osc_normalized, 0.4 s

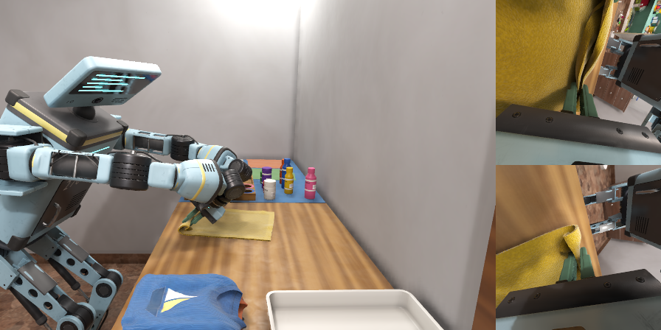R 512 -73 25, -72 12 -69, -69 1 72, 8. L 522 73 23, -71 -9 -69, -70 0 72, 8. Base. Camera 775 -1093 455, -6 97 -22, 100 7 2

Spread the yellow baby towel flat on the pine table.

[0.029, 0.000, 0.004, 0.004, -0.109, -0.003, 0.87, 0.026, -0.003, 0.004, -0.010, -0.102, 0.000, 0.92, 0.000, 0.000, 0.000]
